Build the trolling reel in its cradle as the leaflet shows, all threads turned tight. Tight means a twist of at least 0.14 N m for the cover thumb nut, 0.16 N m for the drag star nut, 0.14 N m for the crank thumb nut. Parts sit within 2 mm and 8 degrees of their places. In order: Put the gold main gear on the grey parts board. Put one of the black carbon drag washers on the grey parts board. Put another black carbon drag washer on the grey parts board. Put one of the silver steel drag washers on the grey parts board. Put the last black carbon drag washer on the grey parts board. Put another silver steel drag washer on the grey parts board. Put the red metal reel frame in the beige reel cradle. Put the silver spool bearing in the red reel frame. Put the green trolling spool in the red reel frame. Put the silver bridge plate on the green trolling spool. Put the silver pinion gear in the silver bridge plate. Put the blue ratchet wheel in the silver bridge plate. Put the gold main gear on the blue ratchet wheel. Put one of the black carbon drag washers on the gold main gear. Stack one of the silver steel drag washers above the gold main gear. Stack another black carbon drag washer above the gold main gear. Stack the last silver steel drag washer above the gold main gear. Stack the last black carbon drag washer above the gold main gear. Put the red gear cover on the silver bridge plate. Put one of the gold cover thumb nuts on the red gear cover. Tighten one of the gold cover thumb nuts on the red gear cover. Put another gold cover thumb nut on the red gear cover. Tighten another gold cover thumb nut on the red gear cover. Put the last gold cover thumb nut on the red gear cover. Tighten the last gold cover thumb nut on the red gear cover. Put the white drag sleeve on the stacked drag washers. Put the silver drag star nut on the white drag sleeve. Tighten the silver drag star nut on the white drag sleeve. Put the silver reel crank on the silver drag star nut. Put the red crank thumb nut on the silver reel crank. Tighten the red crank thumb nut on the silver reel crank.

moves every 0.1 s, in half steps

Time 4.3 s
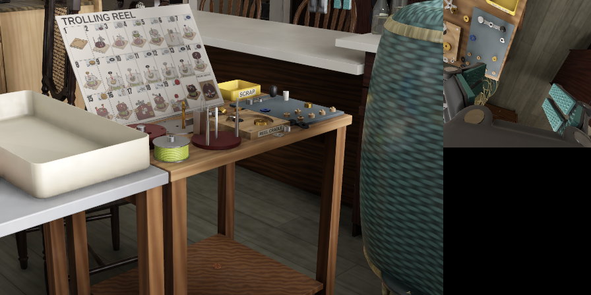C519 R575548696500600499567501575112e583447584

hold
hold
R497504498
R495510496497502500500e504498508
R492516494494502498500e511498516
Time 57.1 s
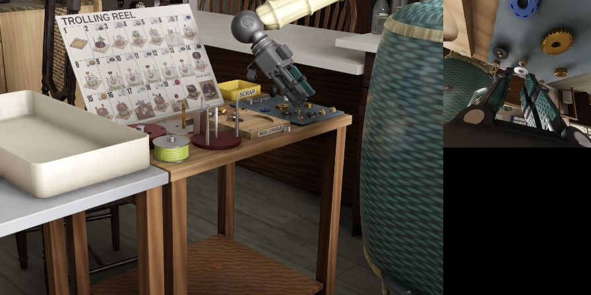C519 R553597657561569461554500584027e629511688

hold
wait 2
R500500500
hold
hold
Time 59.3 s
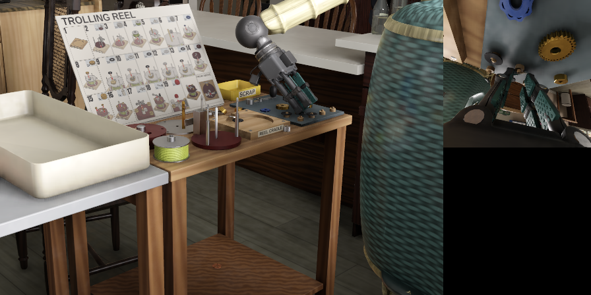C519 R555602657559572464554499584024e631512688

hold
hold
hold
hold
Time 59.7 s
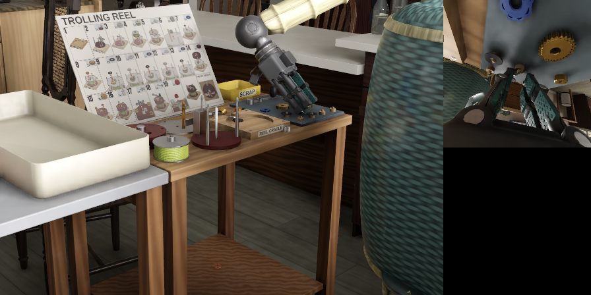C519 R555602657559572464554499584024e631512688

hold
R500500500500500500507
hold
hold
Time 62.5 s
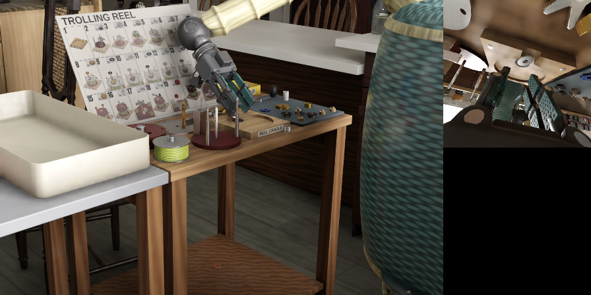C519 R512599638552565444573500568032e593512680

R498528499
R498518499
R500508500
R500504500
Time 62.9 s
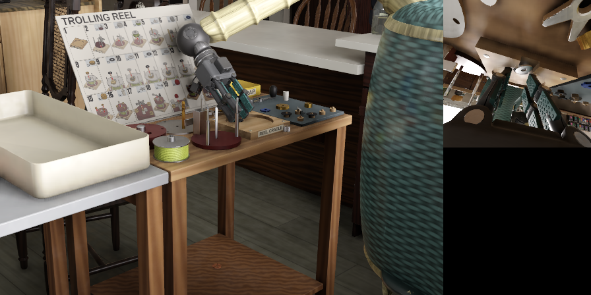C519 R512602638552565444573500568032e591514681

hold
hold
R500504500500500500492
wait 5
R501502498
R502500497
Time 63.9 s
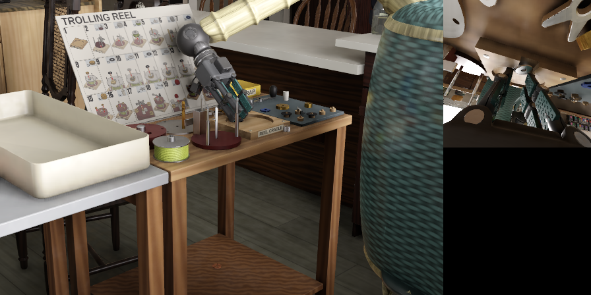C519 R512602638552565444574500568027e591514681

R504498495
R506498492e509502504
R507498490
R508498489
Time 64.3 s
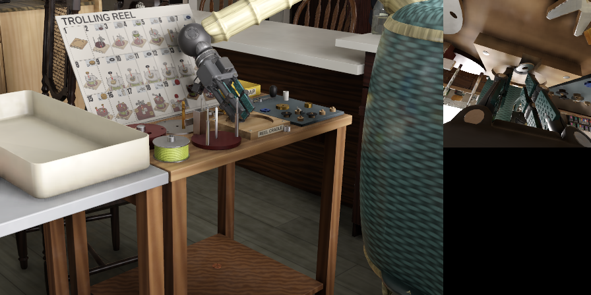C519 R513602637552565444573500568027e592514681

R507498490
R506498492
R505496496
R502496497
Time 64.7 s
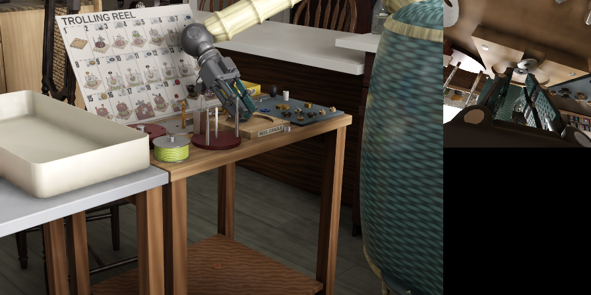C519 R515601636552565444573500568027e593513681

R501496498
hold
hold
hold
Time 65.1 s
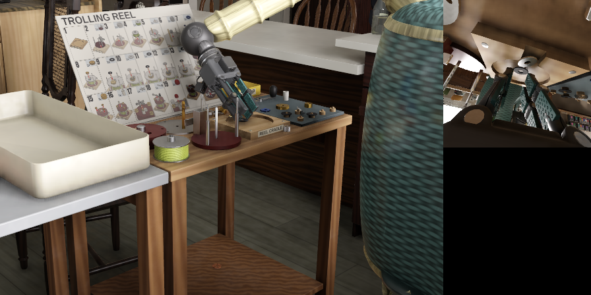C519 R515601635552565444573500568027e594513681

R498488499
R503476500500502500500
R519468502500508500500
R542468504500516500500e566486515
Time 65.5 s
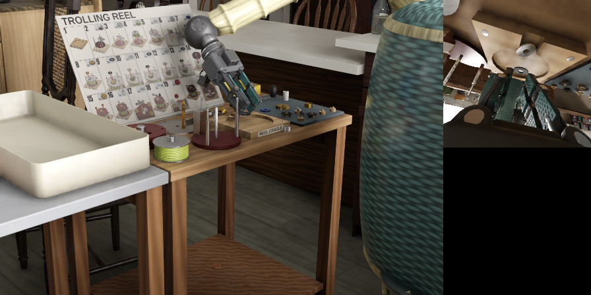C519 R517596636549565442576500565027e597510681

R570480511497528500500e608494527
R591494516496538499500e640502531
R601504516494542498500e654510529
R599508515496540499500e656518523
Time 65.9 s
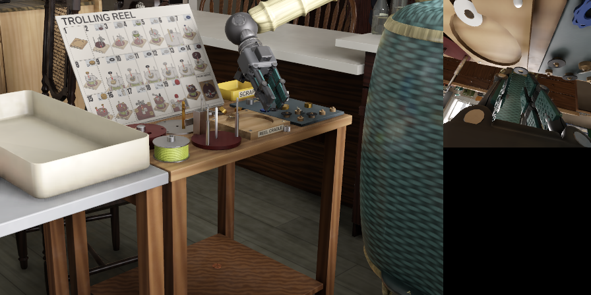C519 R536595639532563429591501542027e624510687

R586510513497536498500e640522514
R570510511497530498500e616524506
R548508509498520499500
R531504506500512500500
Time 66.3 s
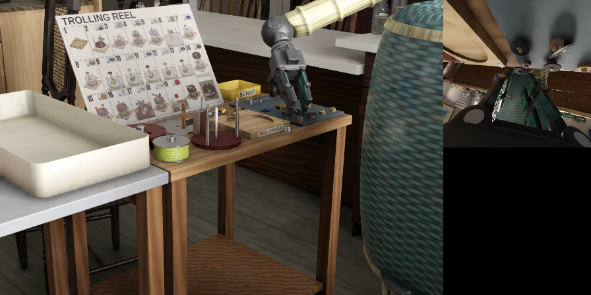C519 R550597641518562423597501523027e650515689

R514500501
hold
hold
hold
hold
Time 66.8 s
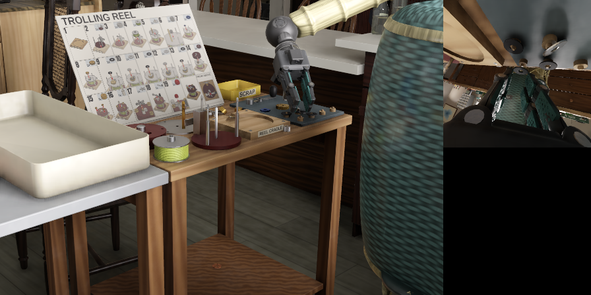C519 R551597641517562423598501522027e653515689

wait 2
R500500500503500500500
R501502498508500499500
R502504497510500500500
R501506496
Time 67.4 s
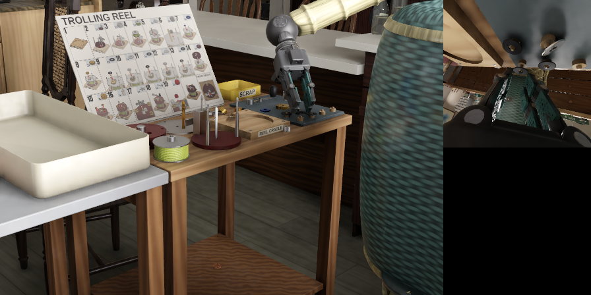C519 R551597641517565426597500522027e653514688

R498508499
R500508500
R500508500
R500508500
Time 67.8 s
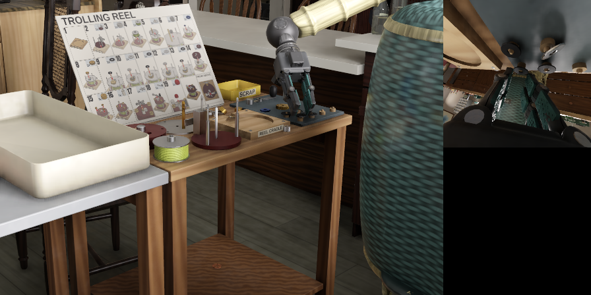C519 R552599641517565426597500522027e653514688

R498508499
R498508499
R500506500
R500506500
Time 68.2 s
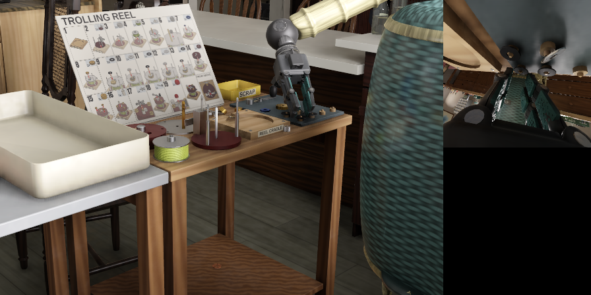C519 R551600641517565426597500522027e652514688

R500500500
hold
hold
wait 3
R498500499500500500508
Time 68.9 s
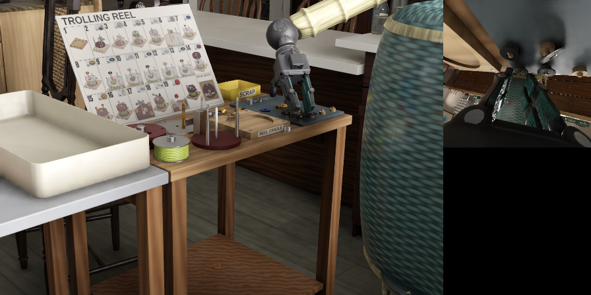C519 R551600641517565426598500522027e652514688

hold
hold
hold
hold
hold
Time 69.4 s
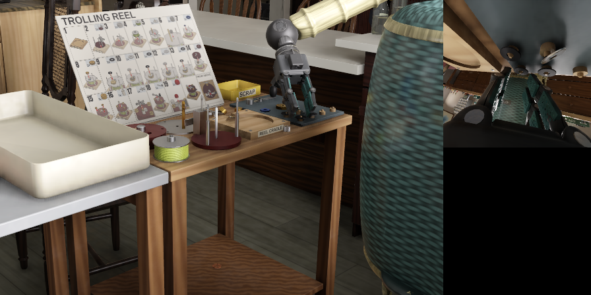C519 R551600641517565426598500522035e652514688

R501488498
R498476499500502500505
R480466500500514500500
R458466498497528500500
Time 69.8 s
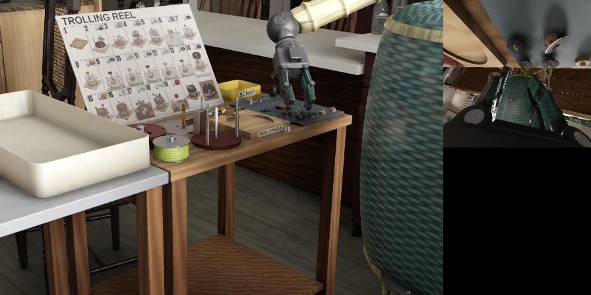C519 R549595641512565425599500515040e653512687

R434476500496544499500
R419488501493556500500e504504501
R410498502493560502500e505510504
R409506504493562502500e505508504
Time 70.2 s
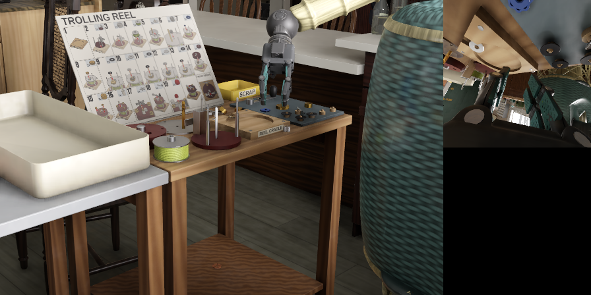C519 R531593641482562424597499476040e654512687

R409510504495564504500
R413512502495562504500
R423510502496554505500
R438508503496544505500
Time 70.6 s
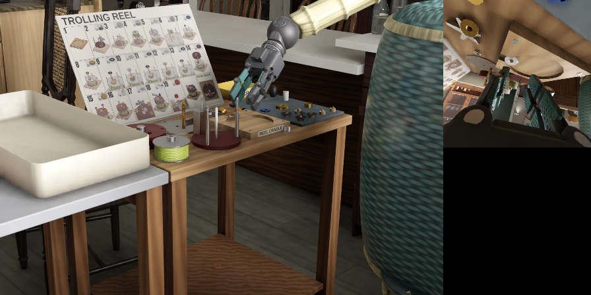C519 R514595642452559435580499440040e651511687

R458508503498532503500
R473506502499520504500
R486502499500510503500
R496500499
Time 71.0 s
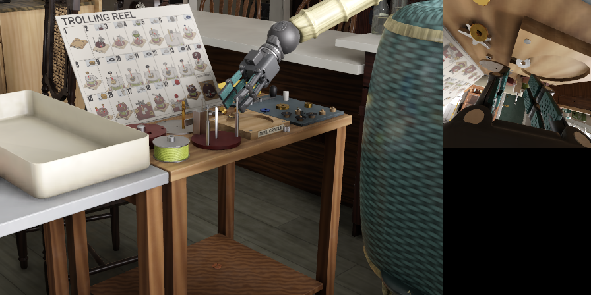C519 R509596642443557441572500430040e650510687

hold
hold
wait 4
R500516497
R501530496
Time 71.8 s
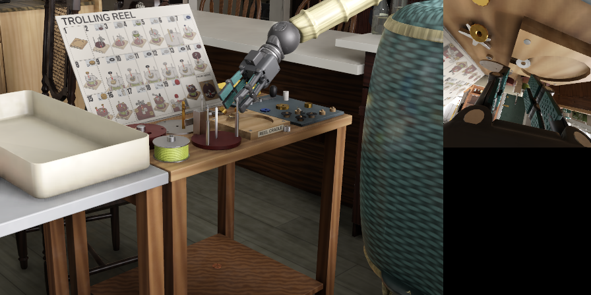C519 R509597642443557441571500430040e649511687

R500528497e496520509
R498514499
R500504500
hold
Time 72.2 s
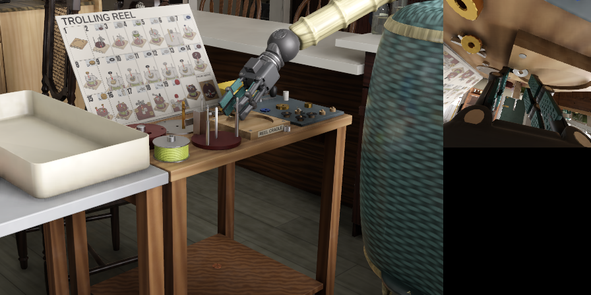C519 R509601642443557441571500430040e649514688

R501500498500500500483
hold
R498500499
hold
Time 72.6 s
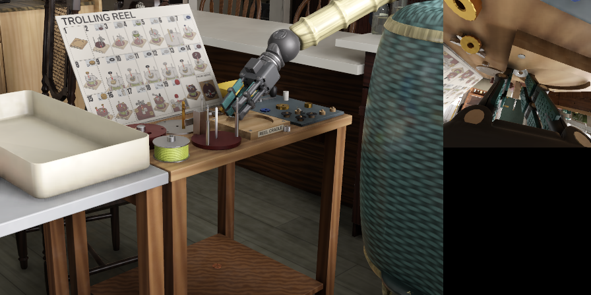C519 R509601642443557441571500430026e649514688

hold
hold
R500486500
R503472500
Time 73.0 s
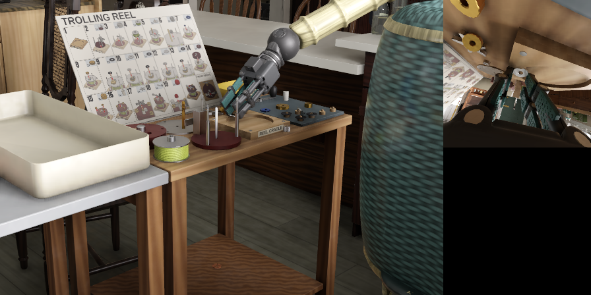C519 R509600642443557441571500430026e649513688

R519464502504496498500
R538462506506492495500
R566468513509484492500
R589476518511478488500e562474475
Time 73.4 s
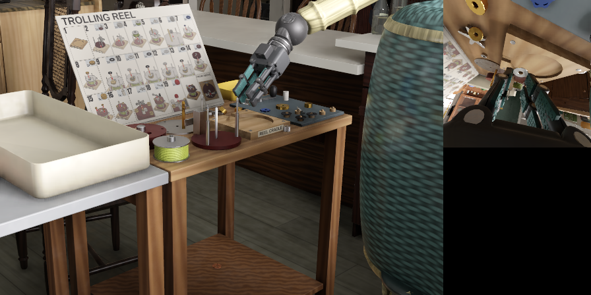C519 R519593644450562440577501436026e656506684

R603486520514476488500e569482475
R605494520515474487500e564484476
R604502519517474488500
R603508520517474488500
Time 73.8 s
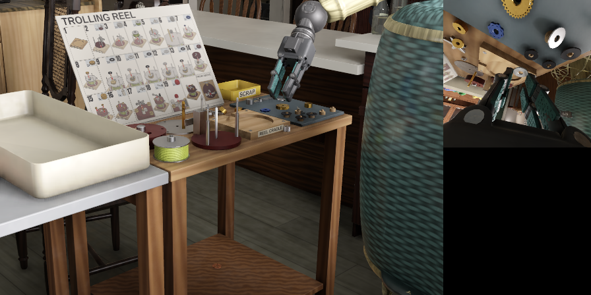C519 R542592649465572440587501450026e671504679

R603514520516474489500e560500478
R600520521517474491500e557508481
R587524518514478491500e549510485
R570524513513482493500e537508488
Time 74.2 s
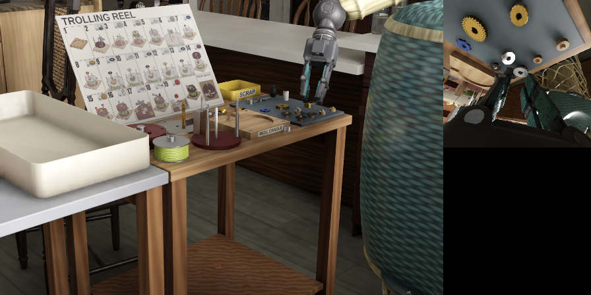C519 R561596653478580444594501465026e684506675

R547520508509488494500
R529514505505492496500
R513508503
R504504501501498498500
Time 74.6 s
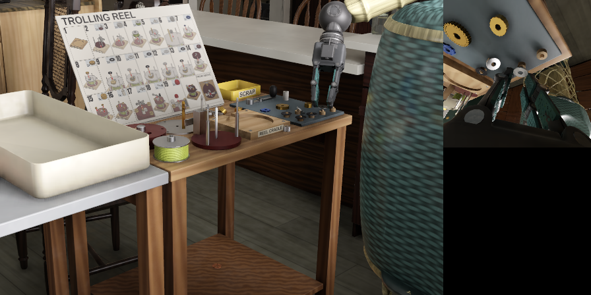C519 R567599654483582446595500470026e688507673

hold
hold
hold
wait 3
R500500500497500498500
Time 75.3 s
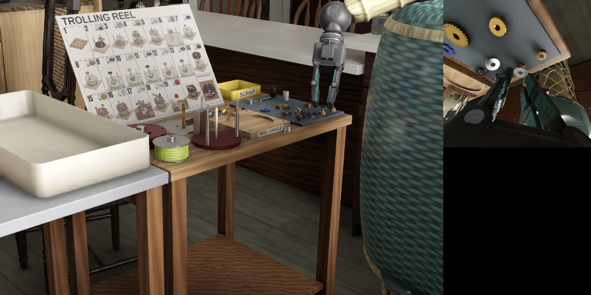C519 R567599654483582446595500470026e688507673

R500502500
R498506499
R498508499
R500508500501500498500
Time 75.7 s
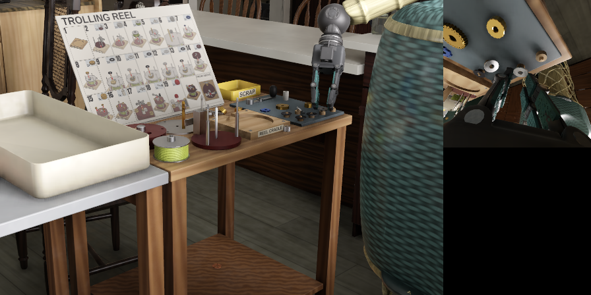C519 R567600654484582445595498470026e687507674

R500508500
R498508499
R500510500
R500510500
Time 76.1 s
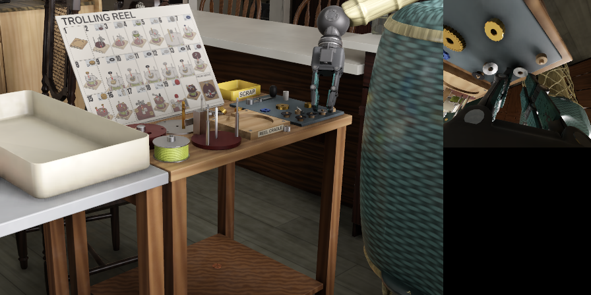C519 R567601654484582445595498470026e686506674

R500510500
R500498500
hold
hold
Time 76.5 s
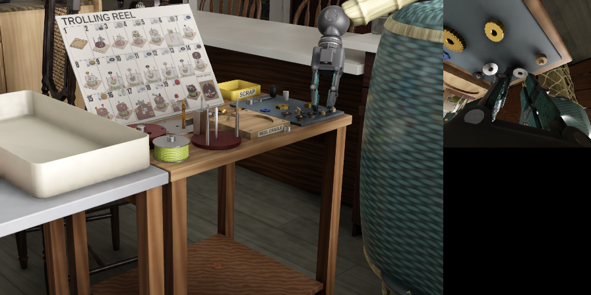C519 R567601654485582445595498470026e686506674

hold
hold
hold
R498500499500500500510
R498500499500500500508
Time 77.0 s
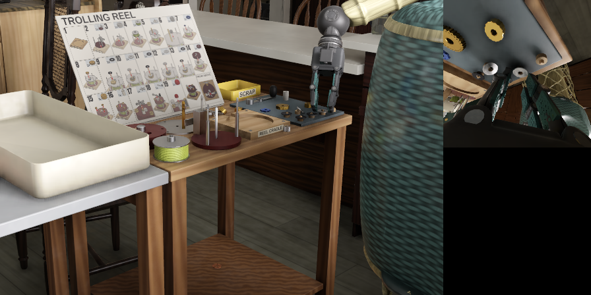C519 R567601654485582445595498470036e686506674

hold
hold
hold
hold
R501486498
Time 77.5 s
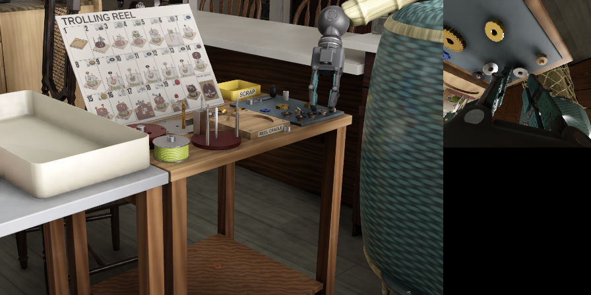C519 R567601654485582445595498470035e686506674

R500470497500498500505
R484460491503486500500
R468456483507470498500
R449458471512452497500e401444505
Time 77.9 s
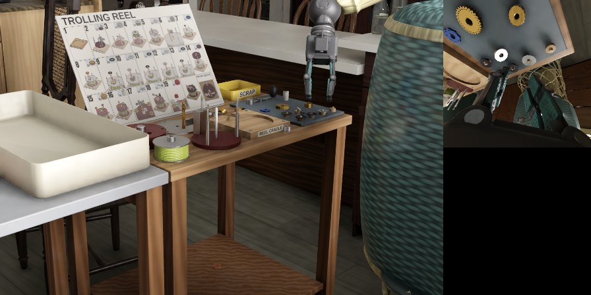C519 R562593652493584446599498485040e680500673

R437464464516438499500e375442505
R431472462516432502500e363444501
R429476461515430504500e366450494
R429478461514430505500e376460488
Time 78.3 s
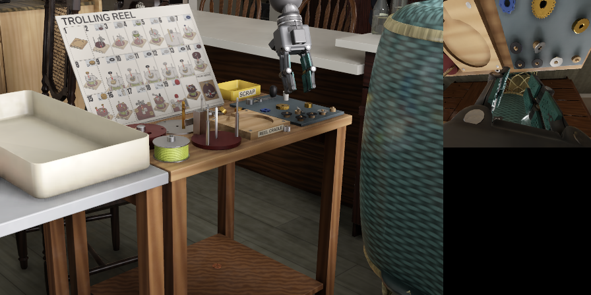C519 R548587644517590459594498535040e652488673

R428480463514430508500e384468484
R425482463514428511500e391472482
R425484460513428513500e399478481
R423484459512428514500e407486480
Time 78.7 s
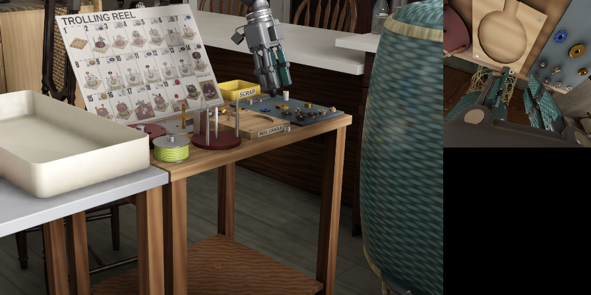C519 R531583636526595480562499578040e628482669

R422486461509426514500e417492480
R420488459507424518500e425498483
R419488458504422518500e431502488
R419488458503422520500e438508493
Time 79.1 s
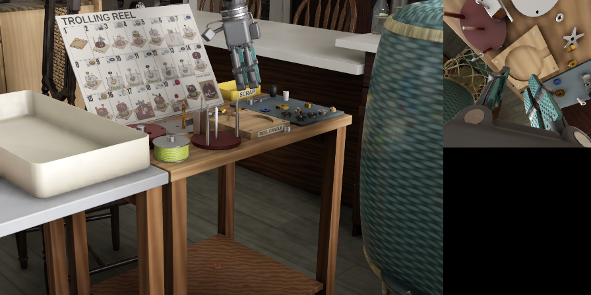C519 R514580627520598499510499600040e611481665

R417492457500422520500e444518498
R416494456495422519500e448526503
R417496457494424518500e448532508
R427498464493432515500e456534512
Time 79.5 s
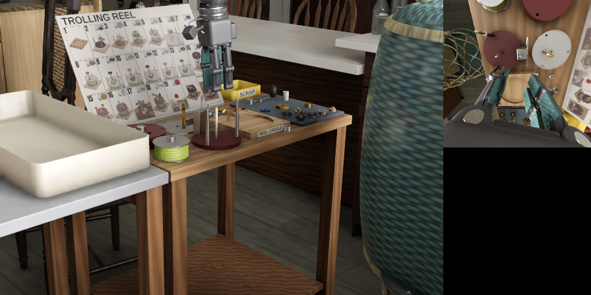C519 R496579618506600503454500589040e598486665

R442500471493444512500e466532512
R459502478493460510500e477526510
R474504485495476506500e486518509
R488502493498488503500
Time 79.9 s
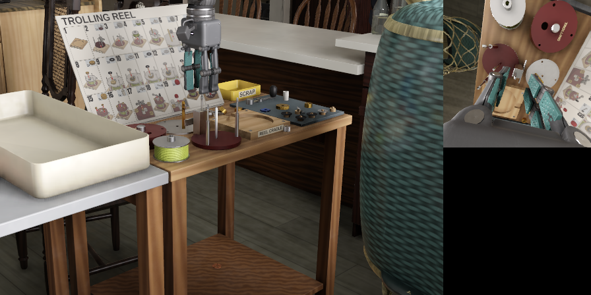C519 R488579614501600500433500574040e592491667

hold
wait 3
R500500500
hold
hold
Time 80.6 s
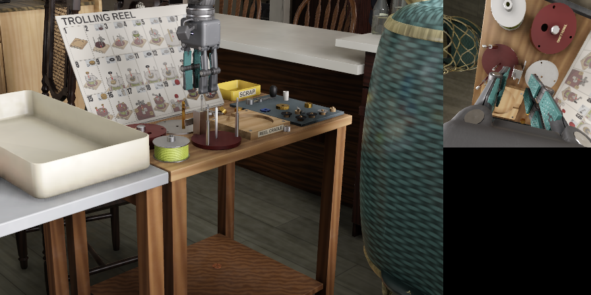C519 R488579614500600500432500573040e592492667

R500518500500500500497
R500536500
R498544499500502500500
R498544499e488518506
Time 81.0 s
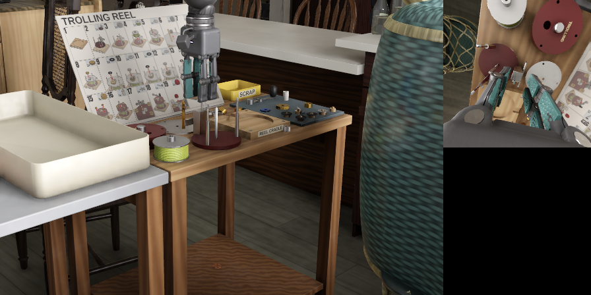C519 R488585614500600500432500574037e590493668

R501542498e488520509
R500540500e490516507
R500528500e492510504
R501516498
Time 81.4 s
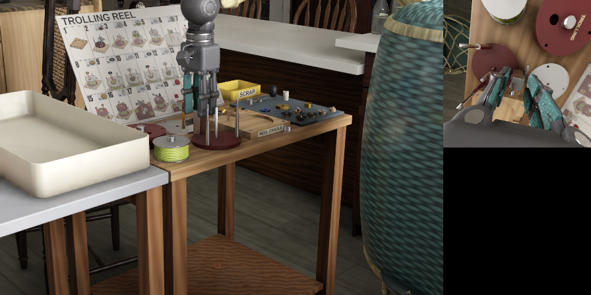C519 R488594614500600500433500574037e587497669

R500506500
hold
hold
R500498500500500500478
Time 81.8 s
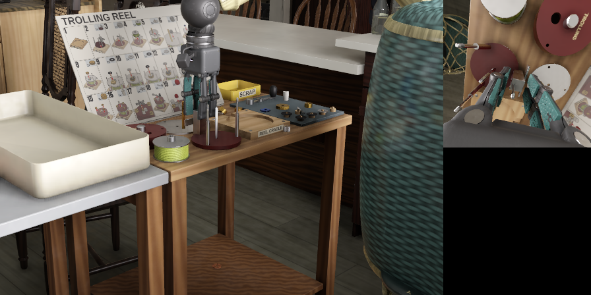C519 R488594614500600500433500574037e587497669

hold
hold
hold
hold
hold
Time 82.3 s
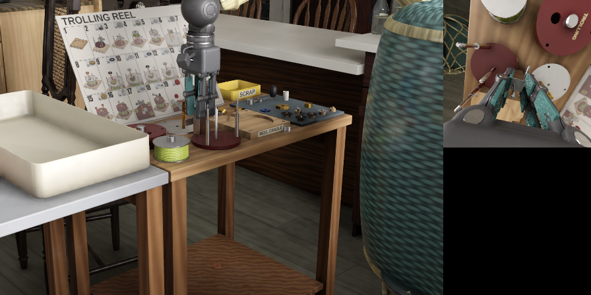C519 R488594614500600500433500574024e587497669

R502474501
R507450510
R525440534e552486514
R545448560e575498530
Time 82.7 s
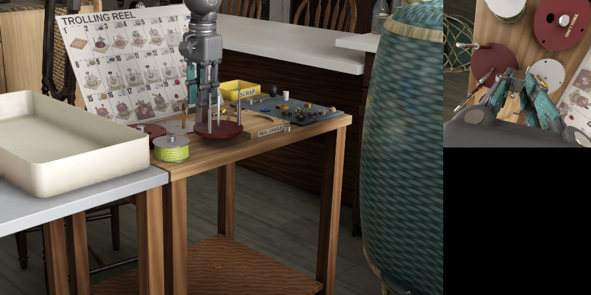C519 R490586617500600501433499574024e593494670

R560478583e590512541
R565506593e592524545
R560518583e581528539
R549516568e565524530
